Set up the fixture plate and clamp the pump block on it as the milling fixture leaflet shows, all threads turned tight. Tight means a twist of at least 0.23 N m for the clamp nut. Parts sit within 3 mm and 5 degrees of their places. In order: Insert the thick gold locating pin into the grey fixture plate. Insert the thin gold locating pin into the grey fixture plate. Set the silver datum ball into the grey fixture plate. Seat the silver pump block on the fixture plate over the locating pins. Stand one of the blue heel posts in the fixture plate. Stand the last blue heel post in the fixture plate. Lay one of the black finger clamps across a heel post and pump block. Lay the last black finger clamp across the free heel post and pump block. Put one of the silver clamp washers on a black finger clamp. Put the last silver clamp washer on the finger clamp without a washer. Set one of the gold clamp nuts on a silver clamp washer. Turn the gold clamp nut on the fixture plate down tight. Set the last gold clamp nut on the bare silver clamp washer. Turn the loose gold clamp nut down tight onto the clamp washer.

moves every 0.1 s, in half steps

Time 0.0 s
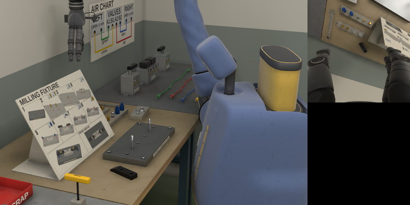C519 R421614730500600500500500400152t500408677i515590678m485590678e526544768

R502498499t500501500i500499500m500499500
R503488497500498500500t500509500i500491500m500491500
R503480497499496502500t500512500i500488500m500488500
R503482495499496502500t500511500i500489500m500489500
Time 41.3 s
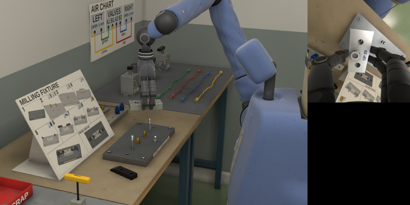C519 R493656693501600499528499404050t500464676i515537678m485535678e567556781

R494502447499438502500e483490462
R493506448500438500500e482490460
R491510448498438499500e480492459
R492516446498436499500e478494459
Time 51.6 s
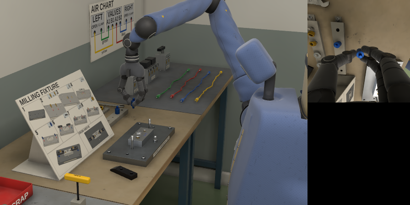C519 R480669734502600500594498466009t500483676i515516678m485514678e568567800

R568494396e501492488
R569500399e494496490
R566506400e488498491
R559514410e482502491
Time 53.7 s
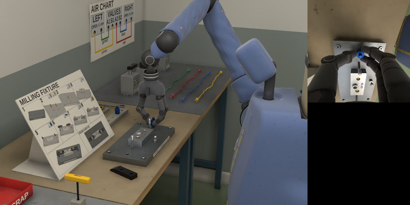C519 R500680704505600499594495466009t500483676i515516678m485514678e560567795

R503516497
R501510498
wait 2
Rt500508497i500493497m500493497
Rt500503499i500498499m500498499
R501502498500502500500t500499500i500501500m500501500
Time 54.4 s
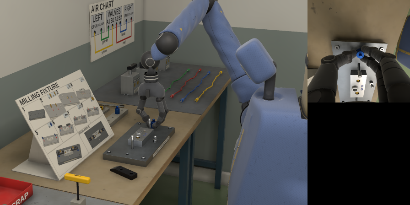C519 R500681704505600499594495466009t500484676i515516678m485515678e558568796

Rt500498500i500502500m500502500
Rt500496500i500503500m500503500
R501498496t500495500i500504500m500504500e503496495
R501482496t500492501i500506500m500508500
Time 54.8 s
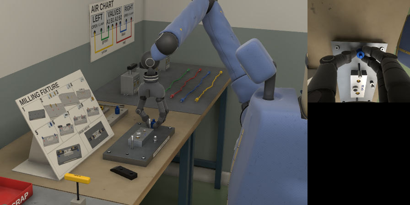C519 R500681704505600499594495465015t500481675i515520678m485518678e559568795

R502464499t500491501
R502450501502498501500t500496501i500502500m500504500
R497448503t500499500
R478456519t500501500
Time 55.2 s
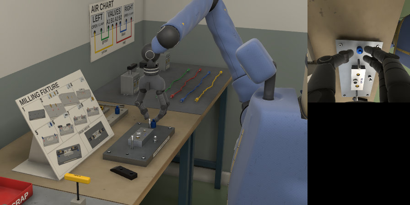C519 R500673705505600500594495466027t500474677i515524678m485524678e563564794

R457468542t500501500m500499500e516494502
R439478564e510498503
R425484577e501502504
R419492584501500502500e493506502
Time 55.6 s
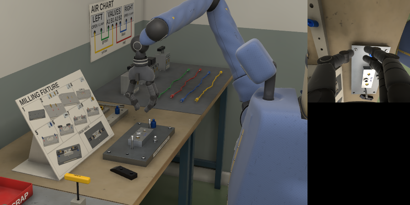C519 R487667717506600499594494466026t500475677i515523678m485523678e565564794

R417498585e487506501
R419504586e480508499
R421510584503500503500e473512499
R430516574e471516500
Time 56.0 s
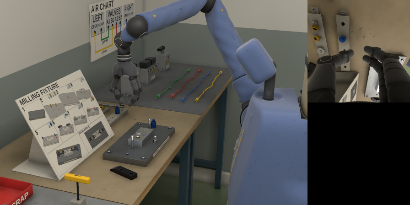C519 R469668736505600498594495466025t500475677i515523678m485523678e561566795

R443520559e472516503
R463522538e478514504
R480522520
R492516506
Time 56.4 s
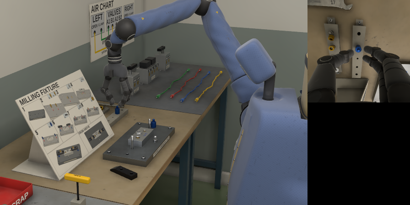C519 R460673745505600499594495466025t500475677i515523678m485523678e557569795

R498508499501500502500
R501504496
R503502497
hold
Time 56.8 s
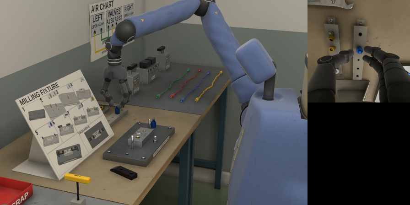C519 R459675745504600499594496466025t500475677i515523678m485523678e556570796

hold
hold
R501510498
R501522498
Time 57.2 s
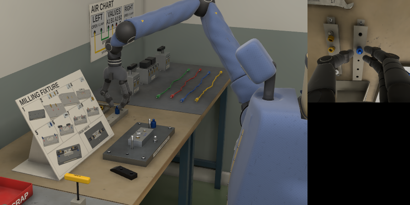C519 R459677745504600499594496466025t500475677i515523678m485523678e556570796

R502528499
R502524499e486524521
R503514497e487522519
hold
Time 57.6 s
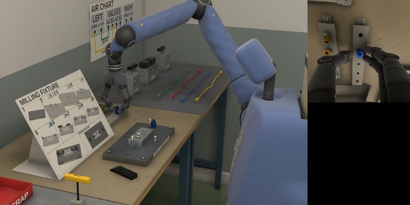C519 R460682745504600499594496466025t500475677i515523678m485523678e553574799

hold
R501496498
Rt500504500i500496500m500495500
Rt500505500i500495500
Rt500505500i500495500m500494500
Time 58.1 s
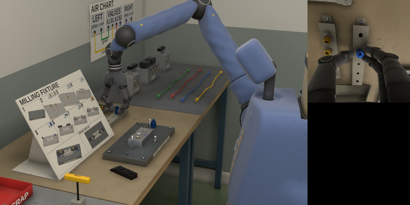C519 R459682745504600499594496466020t500478677i515521678m485520678e553574799

Rt500505500i500495500m500494500
Rt500505500i500495500m500494500
Rt500505500i500495500m500494500
Rt500502499i500498499m500498499
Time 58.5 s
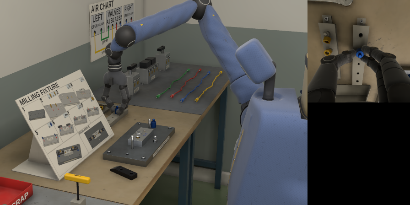C519 R459681745504600499594496466012t500482677i515517679m485515679e553574799

Rt500506497i500496498m500495497
Rt500511495i500492497m500492496
Rt500512495i500492497m500491496
Ri500491497
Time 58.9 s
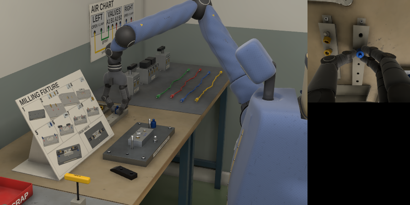C519 R459682745504600499594496466010t500483676i515516678m485514678e553574799

hold
hold
R502482499
R501466496
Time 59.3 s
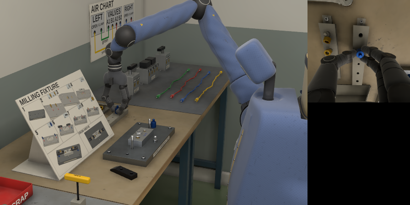C519 R460681745504600499594496466009t500483676i515516678m485514678e554574799

R502448492
R505436483
R507418458e513464458
R511412430e509456442
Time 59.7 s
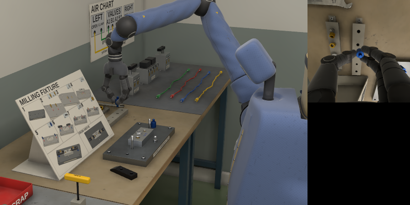C519 R460667741503600499594496466009t500483676i515516678m485514678e557568794

R513420406e500462438
R515436392e491470440
R517452384e485478440
R518462379e480482443
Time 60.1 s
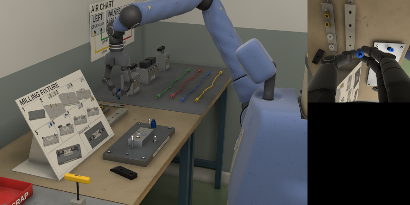C519 R464653719503600500594497466009t500483676i515516678m485514678e557560780

R519474375e475488446
R518480372
R518490372
R518496372
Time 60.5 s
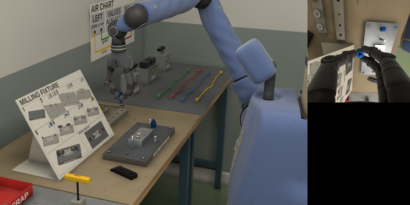C519 R468649693504600500594497466009t500483676i515516678m485514678e551557766

R519504375e463504446
R519512375e459506443
R518520374e453512444
R517530376e447518444
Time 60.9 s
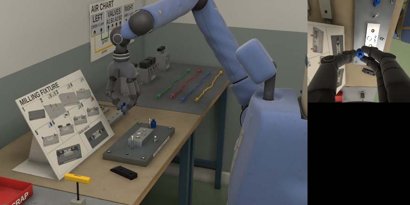C519 R472652666504600501594497466009t500483676i515516678m485514678e544558752

R515544382e442526447
R515556390e439532450
R514568411e440538463
R512574433e442542476
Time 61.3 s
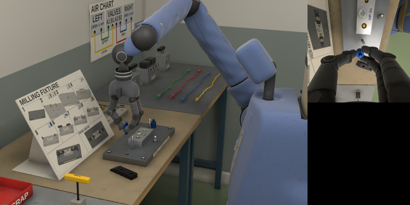C519 R476664643504600501594497466009t500483676i515516678m485514678e532563739

R506562462e454536494
R503544482
R501526496
R501514498
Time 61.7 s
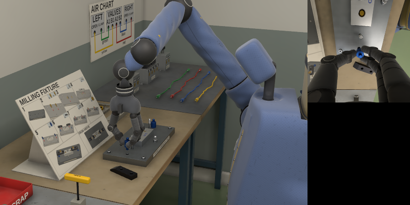C519 R477674638504600500594496466009t500483676i515516678m485514678e525568738

R501506498
hold
hold
hold
hold
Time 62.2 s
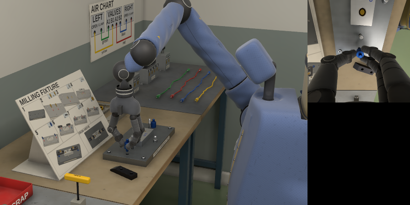C519 R477675638504600500594496466009t500483676i515516678m485514678e525569738

R501508498501500498500
R500516500501500496500
R500518500i500491496m500492497
R501516498
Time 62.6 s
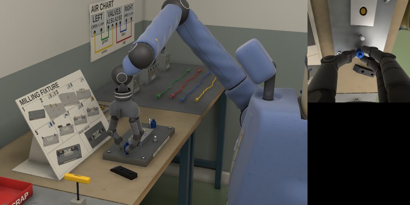C519 R476679638506600500594495466009t500483676i515516678m485514678e523571738

R501516496
R501516498
R502510499t500509497i500492497m500494498
R502502499t500507498i500494498m500495499
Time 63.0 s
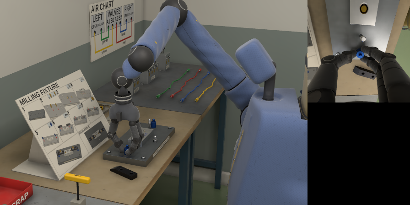C519 R476681638505600500594495466009t500483676i515516678m485514678e521572738

Rt500508497i500493497m500494498
Rt500509496i500492497m500493498
Rt500508497i500493498m500494498
Rt500502499i500498499m500498499
Rt500499500i500501500m500501500
Rt500497500i500502500m500502500
Rt500496500i500503500m500504500
R502500499502502501500t500496500i500504500m500505500
R502496499t500486501i500513500m500515500
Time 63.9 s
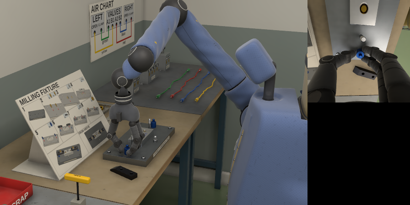C519 R476682638505600500594495465016t500480676i515519678m485518678e521572738

R501480498500500500500t500482501i500514500m500516500
R501462498t500486500i500510500m500511500
R502452494500504500500t500496500e523478490
R503454490500512500500
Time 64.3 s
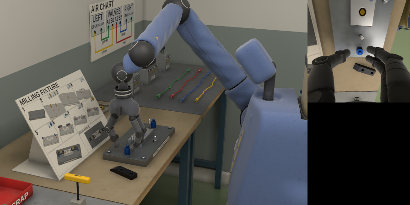C519 R476675638505600500593495464045t500464676i515532678m485532678e524569737

R501466482502532501500t500503500
R500480471502554501500
R500492461500572500500
R501496457499582502500
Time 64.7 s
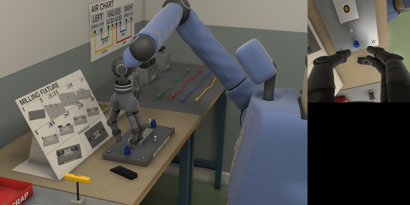C519 R476670633505600498574495433042t500467676i515532678m485532678e522571735

R500498454501586502500e469526475
R500500452501586502500e473522468
R502504453502586501500e478518465
R501506457502584501500e492504461
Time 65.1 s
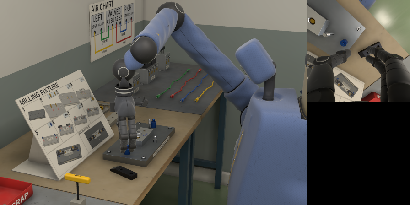C519 R476671623502600498519497402042t500467676i515532678m485532678e517575729

R501508457502582501500e490508460
R502512455502582501500e497502458
R499520458500578500500e512490456
R502524463502572501500e504498462
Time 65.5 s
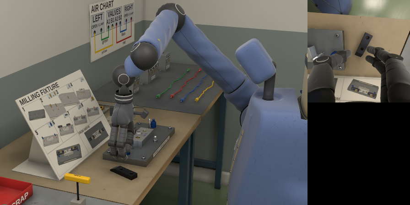C519 R476674614501600499459499409042t500467676i515532678m485532678e518574719

R502526471500554500500e483518477
R501530482499534502500
R500524492499516502500
R503514497500506500500
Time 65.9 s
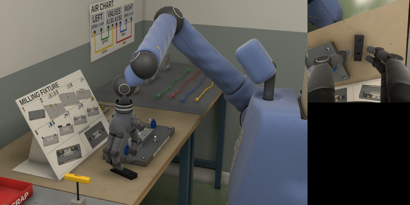C519 R476680610500600500435500424042t500467676i515532678m485532678e515578715

R502506499
hold
R502500501
hold
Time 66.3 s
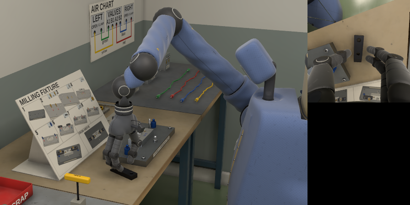C519 R476681610500600500434500425042t500467676i515532678m485532678e514579715

hold
hold
hold
R502510499
R502524501499498502500
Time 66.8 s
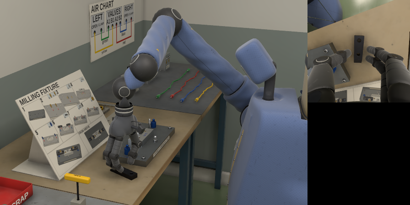C519 R476683610500600500435500424042t500467676i515532678m485532678e514579715

R502530501
R502526501
R502516499
hold
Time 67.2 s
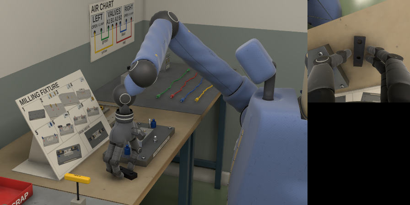C519 R476688610500600500435499424042t500467676i515532678m485532678e511582716

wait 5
R502500501
hold
Rt500500501
Rt500499501
Rt500504500i500496500m500495500
Rt500505500
Rt500505500i500496500m500495500
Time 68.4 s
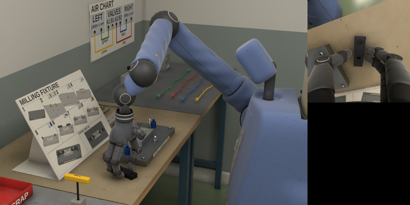C519 R477688610500600500435500424037t500469677i515529678m485529678e511582716

Rt500505500i500496500m500495500
Rt500505500i500496500m500495500
Rt500505500i500496500m500495500
Rt500505500i500496500m500501500
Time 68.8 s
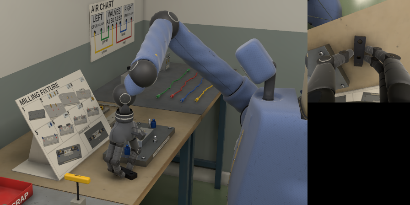C519 R476688610500600500435500424028t500474677i515525678m485525678e511582716

Rt500501500i500501500m500499500
Rt500509497i500494499m500493498
Rt500518493i500487496m500485495
Rt500524489i500481493m500480493
Rt500523490m500482493
Rt500523490m500481493
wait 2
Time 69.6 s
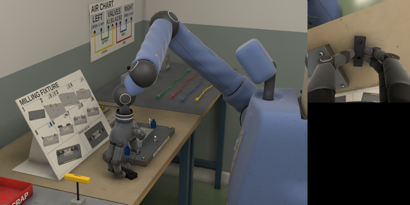C519 R477688610500600500435499424024t500477676i515523677m485523678e511582716

R502480499
R503458503500496500500e519478505
R508430523500486500500e538458521
R515410545500470500500e551446541
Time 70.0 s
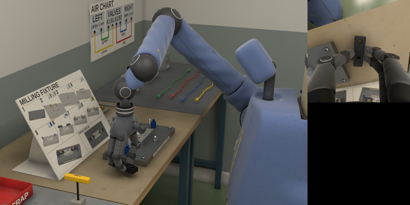C519 R477680612500600500439500421024t500477676i515523677m485523678e515577717

R523410575500452500500e560442568
R528424597500438500500e566444586
R530440610500428500500e569450597
R533452617502424501500e572456600
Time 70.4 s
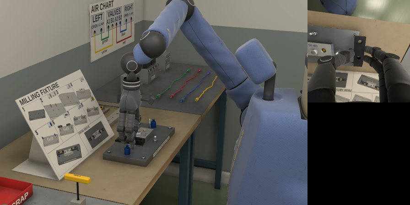C519 R482664632499600499478499403024t500477676i515523677m485523678e529565736

R536464620502422499500e572462600
R535472622502420499500e577468600
R535480623502418499500e580474596
R535488623502418501500e581482592
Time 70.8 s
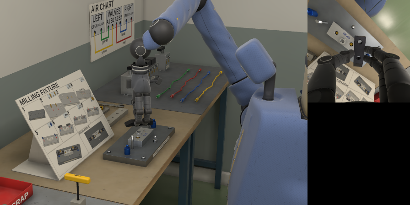C519 R489659658500600499537499407024t500477676i515523677m485523678e545558758

R535494622502418501500e579486590
R535500622502420499500e579492584
R533510615502424499500e571498575
R529518599502434501500e561502564
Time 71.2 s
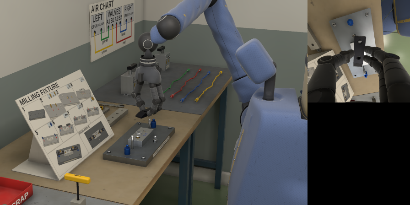C519 R496660685501600498582498443024t500477676i515523677m485523678e562557778

R520520570502452501500
R512520541502472499500
R506516516502486499500
R501510504
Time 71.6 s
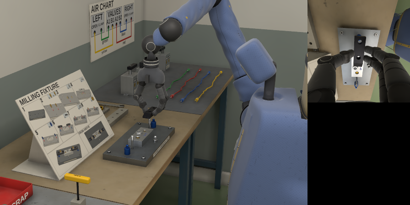C519 R498664695501600499594498466024t500477676i515523677m485523678e566558786

R502504501502500501500
R502500499
hold
hold
